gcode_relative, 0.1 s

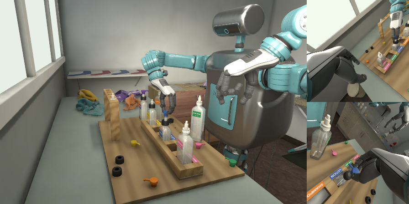R 434 26 181, 1 1 -100, -27 96 1, 17, tips 15 29 124, 24 61 125, 6 62 124. L 386 347 312, -6 -20 -98, -95 30 0, 25, tips 15 -19 124, 15 -74 125, 7 -44 74. Base. Camera 749 745 447, -32 -90 -28, -94 33 2

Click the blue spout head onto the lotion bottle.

T1 G91 G1 X0.3 Y-0.1 Z-3.3 A0.0 B0.0 C0.0 S2.3
T2 G91 G1 X0.0 Y0.0 Z0.0 A0.0 B0.0 C0.0 S25.1
